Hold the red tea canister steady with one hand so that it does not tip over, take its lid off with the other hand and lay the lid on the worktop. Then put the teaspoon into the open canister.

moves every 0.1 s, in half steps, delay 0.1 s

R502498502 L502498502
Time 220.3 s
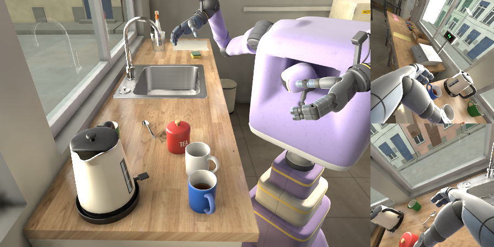C532 R497558511490548413411534529083t517489604i526592607m507592607e554587580 L566562382418538544533469589083t517511604i526408607m507408607e653590351

Rt500498499i500502499m500502499
Rt500492497i500508496m500508496
R504496499t498486492i500515491m500515491 L504498499
Rt500483488i500518487m500516489
Rt499487490i500514489m500511492
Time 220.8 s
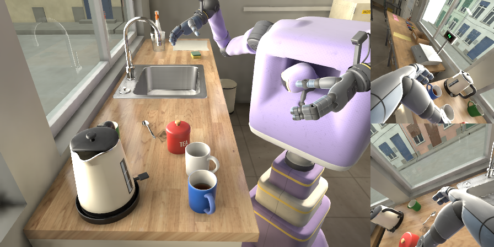C532 R497558511490548413411534529083t516480600i526602601m507602601e554587580 L566562382419538544533469589083t517511604i526408607m507408607e653590351

Rt499492492m500508493
Rt499497496
hold
Rt502500500i500499501m500499501 Lt500499500i500501500m500501500
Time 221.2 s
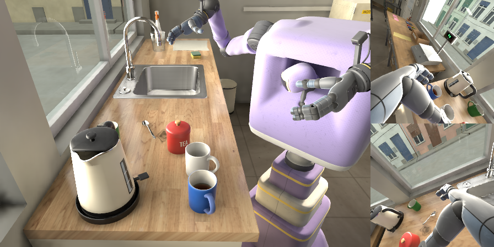C532 R497558511490548413411534529083t515470591i526612592m507612592e554587580 L566562382419538544533469589083t517511604i526408607m507408607e653590351

R493506485498492502500t502504504i500495504m500495504 L485502514496504501500t500489501i500512500m500512500
R478518464495482505500 L458510534488512501500
R462528447492472508500i500495504m500495504 L435514549481518498500t500485501i500512500m500512500
R456532438490468510500t500502502i500495504m500495504 L424516556479520498500t500487500i500511500m500511500
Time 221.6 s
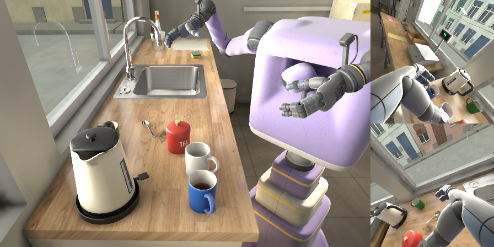C532 R495560507495546412408533523083t517472593i526609595m507609595e553587580 L561564386420540546537473589071t517503605i526417607m507417607e649590352

R455532436488466511500i500495504m500495504 L423518558479520498500t500498500i500501500m500501500
R457532436488466511500i500499500m500499500 L423518560479522498500t500490500i500508500m500504500e436488524
R457534434490466512500t500505502i500494502m500497501 L423518562477522499500t500496500i500505500m500505500e438484524
R457532434490466512500t500502502i500499501m500499501 L425518559477522499500i500505500m500505500
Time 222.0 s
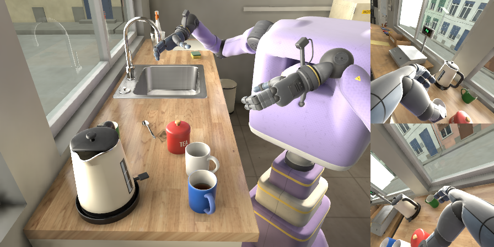C532 R483568491518539409404525492083t517474595i526604599m507604599e546587577 L541569400430550551553488584052t517492606i526425607m507425607e633589357

R459536435490468510500t500504502i500497502m500499501 L423518558479522498500t500498500m500501500
R461540435490468510500t500510505i500491503m500496501 L423518558480522500500t501486498i500510498m500505499
R467544442490470510500t501520508i500483504m500491503 L432516554480520500500t500499500i500502500m500501500e448480534
R477548452492474508500t500499500i500500501m500501500e453474473 L442512545484518500500t500493499i500508499m500504499e455476530
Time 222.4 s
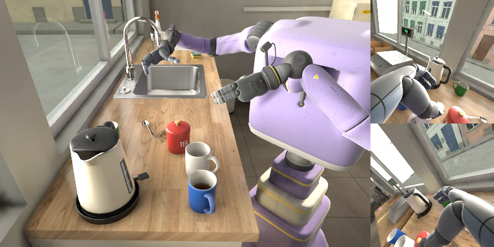C532 R474578476538534414407516466083t517481599i526599601m507599601e534583571 L524574413440560553566501575037t517484605i526431606m507431606e619586365

R483550461493478508500t500501500i500498501m500502500 L449510540485514499500t499507500i500498500m500498500e460480531
R488562466493480508500t499489495i500509497m500509497 L446516545484516500500t500506500e457482538
R495580468493480508500i500505498m500505498 L437524551482520500500e455468538
R506592472495482507500 L436536553481520498500e456448534
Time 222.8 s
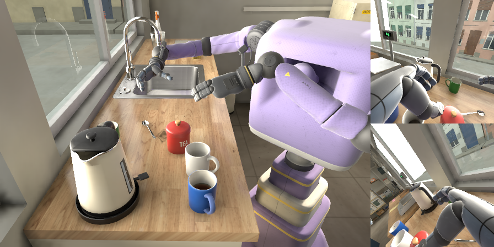C532 R471591467551532420414508449083t517482600i526600601m507600601e525581565 L510578423447567552575509565041t517488605i526431606m507431606e609581372

R515598476495484505500t500497499 L441550550481520498500e457440536
R520600479497484505500 L454564541482518500500e466450534
R520594481497484505500 L471572527484514501500e478476529
R519582484497488505500 L485570518488510501500e485506526
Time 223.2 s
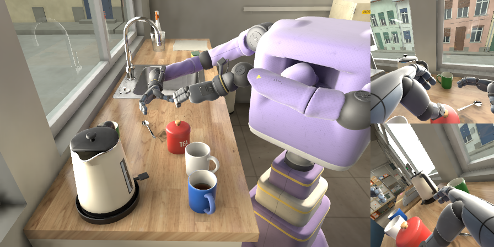C532 R473611462559531425421504439083t517478598i526602600m507602600e524595555 L499589433455574549583516553043t517489605i526430606m507430606e601570380

R515568486497490505500 L490562512492508500500e489520525
R510544492 L496542509496506499500
R505516497500498502500 L501516504
hold
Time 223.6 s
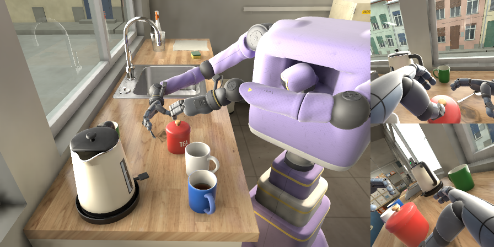C532 R476626459564531429426500433083t517478598i526603600m507603600e526605547 L496604436458578547587519546044t517489605i526430606m507430606e598572384

hold
hold
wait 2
R506494501 L506494501
hold
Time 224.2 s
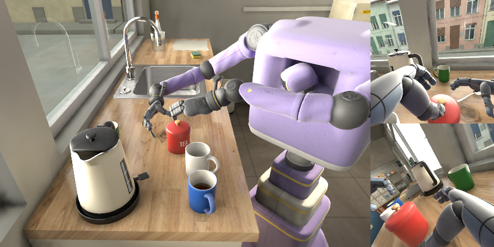C532 R476626459564531429426500433083t517478598i526603600m507603600e526605547 L496604436458578547587519546044t517489605i526430606m507430606e598572385

hold
hold
R516500480t500504502i500496503m500496503
R532504458t500505503
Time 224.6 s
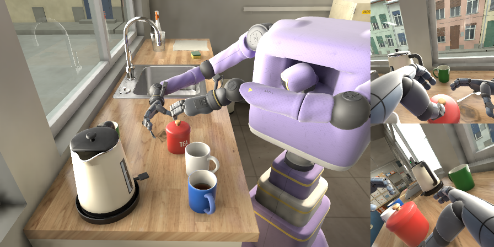C532 R476626458563531429426500433083t517478598i526602600m507602600e526605548 L496603436458578547587519546044t517489605i526430606m507430606e599572384

R542506448i500495503m500495503
R543508445i500495503m500495503
R542512450t500502501i500495503m500495503
R538512459i500495503m500495503
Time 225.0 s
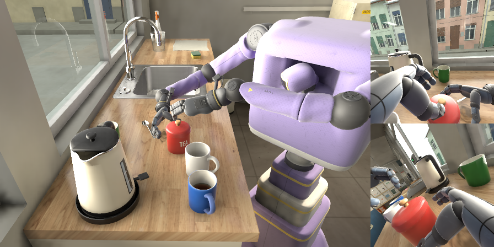C532 R485629447564531429426500433083t517483601i526597604m507597604e527608545 L496603436458578547587519546044t517489605i526430606m507430606e599572384

R534510466t500496498i500495502m500495502
R525508474i500495501m500495501
R515504486i500495501m500495501
Ri500494500m500494500
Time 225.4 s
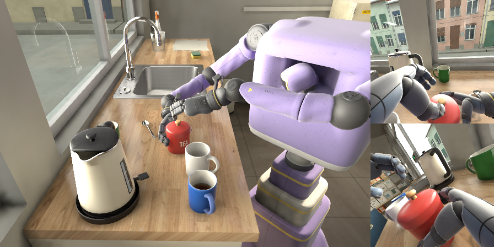C532 R491631440564531429426500433083t517480600i526591606m507591606e529611543 L496603436458578547587519546044t517489605i526430606m507430606e598572384

Ri500495500m500495500
R502496502i500495500m500501500
Ri500495500m500502500
Ri500495500
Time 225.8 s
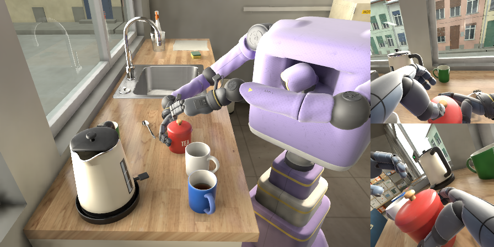C532 R491631440564531429426500433083t517479599i526586606m507586606e529611542 L496603436458578547587519546044t517489605i526430606m507430606e598572384

Rt500500499
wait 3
Rt501502502i500499500m500499500
Rt501524510i500491501m500495501
Rt501536511i500481500m500490501
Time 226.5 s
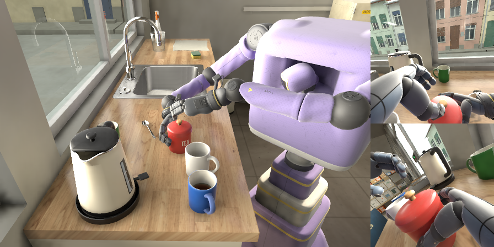C532 R491631440564531429426500433083t516478598i526586607m507586607e529611542 L496603436458578547587519546044t517489605i526430606m507430606e598572384

Rt501543508i500473498m500485500
Rt500536505i500471497m500483500
Rt500534504m500482500 L502500502t500499500
L500514508498502500500t500494500i500503500m500502500
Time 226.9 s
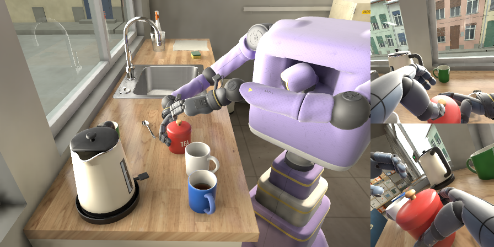C532 R491631440564531429426500433080t517491605i526586607m507586607e529611542 L496603436458578547587519546044t517489605i526430606m507430606e598572384

L495528515t500497500m500503500
L492534518t500493500i500505500
L493534516t500501500i500500501m500500501
L496526511t500501500i500500501m500500501
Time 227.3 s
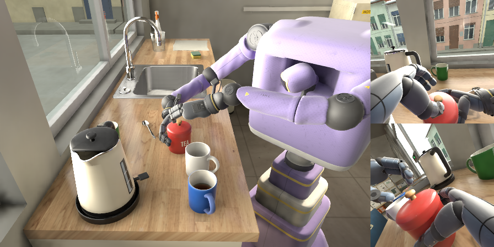C532 R491631440563531429426500433080t517491605i526586607m507586607e529611542 L494609438459578547587519545037t517486605i526433606m507433606e597575388

Rt499531503i500470497 L498518509
L501510504
Li500500499m500500499
L502502500t498500500
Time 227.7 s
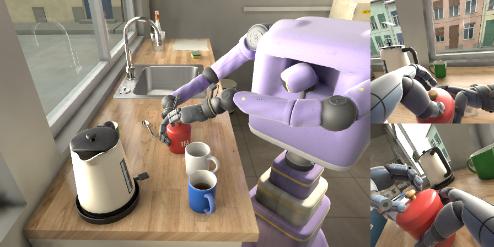C532 R491631440563531429426500433079t516491605i526585607m507585607e529611542 L493613440459578547587519545038t518486605i526433607m507433607e597578391

hold
Rt500530503 Lt497496500i500505500m500505500
L503500497t498495500
L503498495
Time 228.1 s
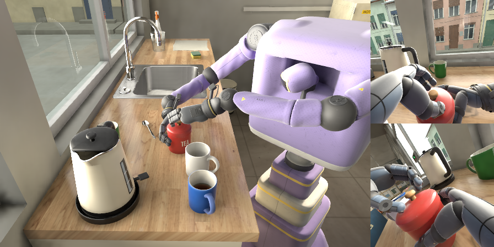C532 R491631440564531429426500433079t516490604i526585607m507585607e529611542 L493613440459578547587519545038t519487605i526433606m507433606e597578391

Li500505500m500505500
Lt498495500i500505500m500505500
Rt500529504m500482500 Li500505500m500505500
Lt498499500i500505500m500499500
Li500505500m500499500
Rt500528504i500471497 Li500506500
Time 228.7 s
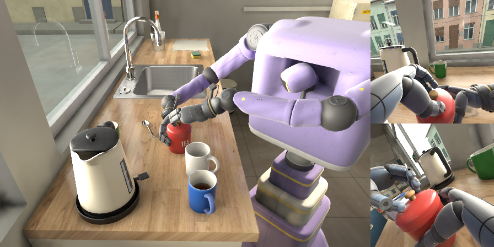C532 R491631440563531429426500433080t516489604i526585607m507585607e529611542 L493613440459578547587519545030t519486606i526441607m507441607e597578391

hold
L503498497
Li500506500
hold
hold
Li500506499
hold
Lt498496499i500502499m500502499
Lt498490499i500506498m500504499
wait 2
Lt499490499i500505499m500503500
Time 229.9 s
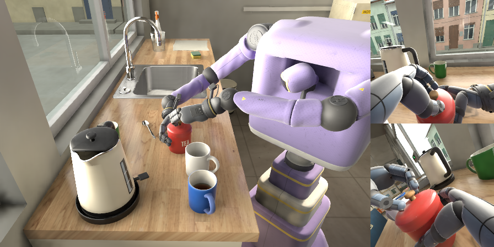C532 R491631440563531429426500433080t516489604i526584607m507584607e529611542 L493613440459578547587519545024t519485606i526445606m507445606e597578391

Lt499489498i500506498m500503499
L502498498t499488498i500507498m500504499
Lt498487498i500508498m500504499
Lt498487497i500508497m500504499
Lt499489497i500509497m500505499
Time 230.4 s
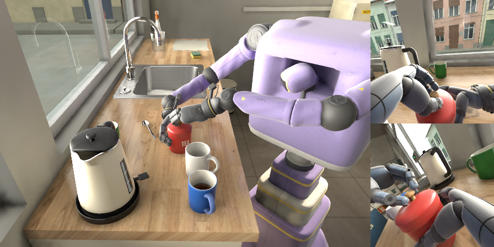C532 R491631440564531429426500433080t516489604i526584607m507584607e529611542 L493613440459578547587519545014t519478605i526448606m507448606e597578391

Lt499488497i500509497m500505499
Lt499487497i500510497m500506499
L504496499t500485496i500511496m500506498
L504486499t500483496i500512495m500507498
L504474499
L504458501t499482494i500512494m500507497e495472495
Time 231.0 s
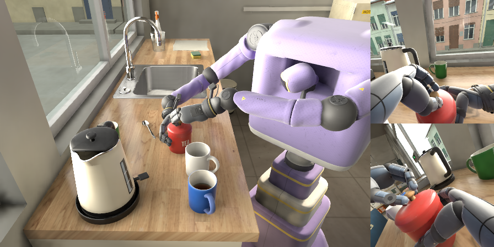C532 R491631440564531429426500433080t516488604i526584607m507584607e529611542 L493613440459578546587520545013t519478605i526449606m507449606e597578391

L504452501t499481494i500513494e494468493
L504466501m500508497
Lt498480493i500514493
Lt498479493i500515493
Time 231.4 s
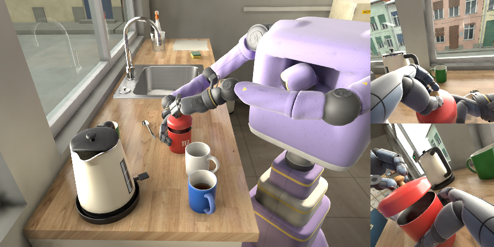C532 R491631440564531429426500433080t516488604i526583607m507583607e529611543 L493604440459578546587519545011t521477605i526450606m507450606e596573389

hold
L508498500
L534494499500496500500
L563490498500494500500
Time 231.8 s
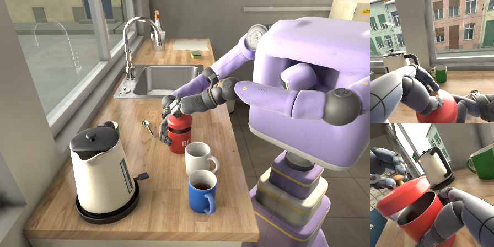C532 R491631440563531429426500433080t516488604i526583607m507583607e529611543 L493604440459578546587519545011t521477605i526450607m507450607e596573389

L584490500500494500500t498478492i500515492m500509496
L594490500500494500500t498475490i500517491m500510495e536512447
L597498501500494500500t498473489i500519490m500511495e537514453
L590512501500494500500t498472488i500519489e535522464
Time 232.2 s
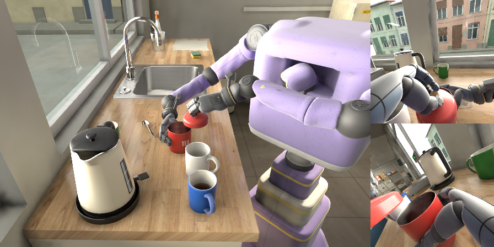C532 R491631440563531429426500433080t516488604i526583607m507583607e529611543 L510603440456578544585519549011t521476605i526450607m507450607e603576378

L568542501500494500500i500520489m500512494e530538479
L541572501500496500500t498471488i500520488e523550495
L521584502500498500500t498474489i500519489m500511494e518554506
L508584500500498500500t497480493i500515492m500509496e515550513
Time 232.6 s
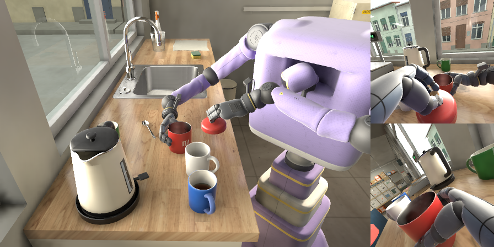C532 R491631440564531429426500433080t516488604i526583607m507583607e529611542 L524612440454578543583519553010t521476605i526450607m507450607e610583373

L504570499e511540514
L504556499e509532512
L502542500e506524511
L502530500500498500500e504518509
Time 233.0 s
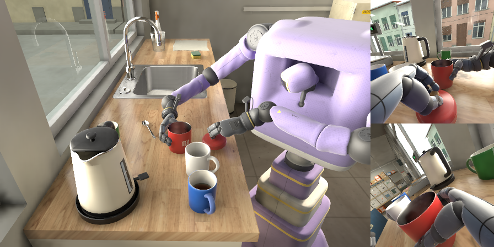C532 R491631440564531429426500433080t516488604i526583607m507583607e529611542 L525628440454578542582519554011t521476605i526450606m507450606e613593376

L502516500e501508506
L504506499t497477491i500515492m500509496
Lt497473489i500517491m500510495
Lt498470488i500519490m500511495
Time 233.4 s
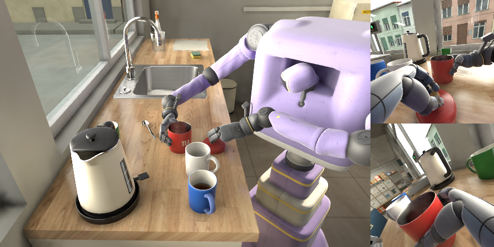C532 R491631440563531429426500433080t516488604i526583607m507583607e529611542 L525632440453578542582520554011t520477606i526450606m507450606e613595377

Rt500522504i500479499m500488500 Lt498476491i500515492m500509496
Rt500507502i500493500m500496500 L504502499t499492498i500505498m500503499
Rt500499499i500501500m500501500 L504498499t500501500i500499500m500499500
Rt500497498i500504500m500504500 L502496498t500503500i500497500m500497500
Rt500495497i500505500m500505500 Lt500505500i500494500m500494500
Rt504490494i500515495m500516495 L502494500t498511500i500485500m500488500
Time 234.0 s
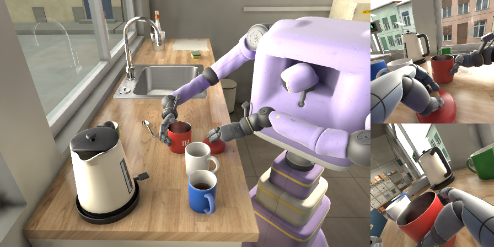C532 R491631440564531429426500433083t516486603i526585607m507585607e529611542 L525632440454578542582520554015t521479606i526449606m507449606e613595377

Rt499493496m500514495 L504492501t497510500m500485500
Rt500499499m500510495 L504490501t497504500
R501494504 L502488500t498499500m500495500
R487484517m500501499 L502486500m500499500
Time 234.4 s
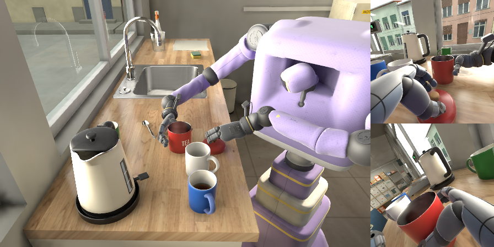C532 R491631440564531429426500433083t517478598i526599603m507599603e529611542 L525631440454578542582519554038t518489606i526435606m507435606e613594376

R471472535t503501501 L504480499t499498500
R458460550 L511458494
R450452560505500503500t501500500e477460524 L519434484e503462469
R451454556514504509500t498500500e472444533 L535424466e516454451
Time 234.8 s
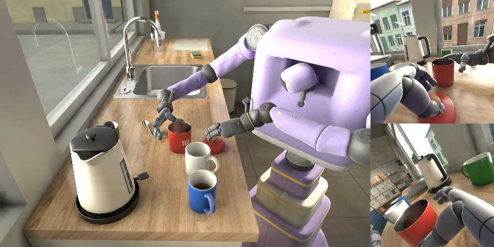C532 R485626447563531429426500433083t519481600i526600602m507600602e527608545 L525626439454578542582519554037t517486606i526434606m507434606e613592375

R457460546519508512500e474440532 L545430455e531458446
R479476525514506509500e486462519 L534458470e523474464
R496490509
hold
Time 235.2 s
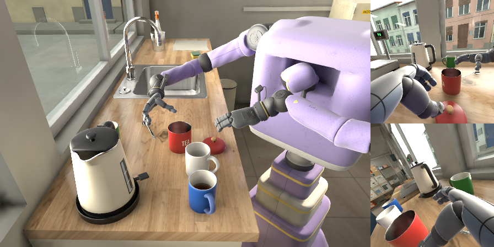C532 R475619457558543431423502436083t517481600i526600602m507600602e523596552 L533612432454578542582519554036t517486606i526434606m507434606e618584365

hold
R504496499
hold
hold
R506496499
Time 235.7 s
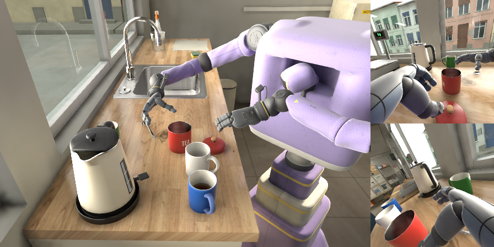C532 R475619457558543431423502436083t517481600i526600602m507600602e523596552 L533613432454578542582519554036t517486606i526434606m507434606e618584365

hold
R504498499
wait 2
R495490507512504510500t500510505i500488504m500488504 L523474476
R487484515524508517500t500512505 L544452456
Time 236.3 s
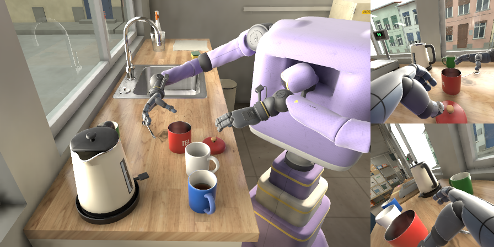C532 R475619457558543431423502436083t517481600i526600602m507600602e523597552 L533613432454578542582519554036t517486606i526434606m507434606e618584365

R487484515529510518500i500489504m500489504 L547452453e544466456
R488488511529510518500t500512502i500491501m500491501 L537462465e535470466
R488490511529508518500t500508501i500486500m500486500 L520478481e518482482
R488492511529508518500i500488500m500488500 L507492494
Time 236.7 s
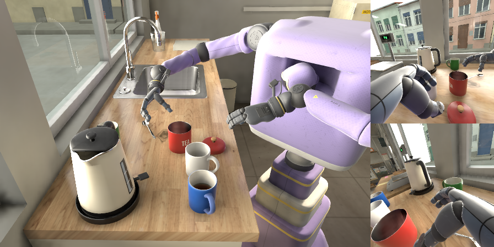C532 R471617460546564438418504442079t517493605i526587606m507587606e519584557 L541604423454578542582519554036t517486606i526434606m507434606e626578357

R490494510529508518500t500501500i500487500m500487500
R490494510529506520500t500509500i500488500m500488500
R490494510529506520500t500512500i500488500m500488500
R488496511529506520500t500512500i500495500m500495500
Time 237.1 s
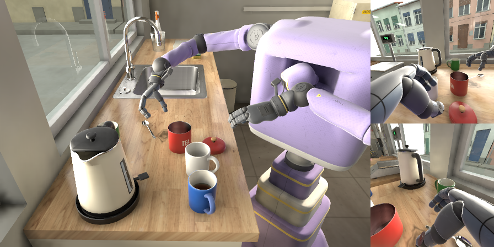C532 R468617462535580450415504447060t517498605i526574606m507574606e516575558 L542603422454578542582519554036t517486606i526434606m507434606e627577356

R486498511531504520500t500511500i500495500m500495500
R488500509531502518500t500501500i500498500m500499500
R488504509531502520500t501511499i500490498m500494499
R488508509529502520500t500504500i500499500m500499500
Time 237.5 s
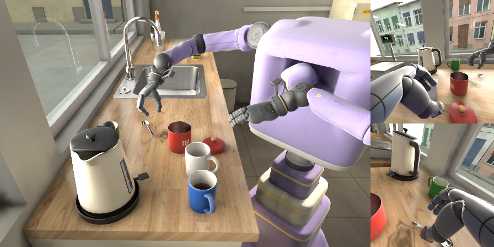C532 R464618465519594472413503451036t517512606i526564606m507564606e514575555 L542603422454578542582519554036t517486606i526434606m507434606e627577356

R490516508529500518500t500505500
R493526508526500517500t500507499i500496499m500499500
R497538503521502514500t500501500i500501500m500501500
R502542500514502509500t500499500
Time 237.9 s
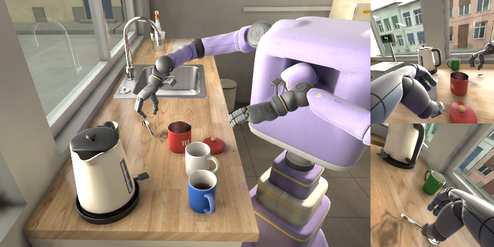C532 R461621467506599491412501452029t517517606i526562606m507562606e513580551 L542603422454578542582519554036t517486606i526434606m507434606e627577356

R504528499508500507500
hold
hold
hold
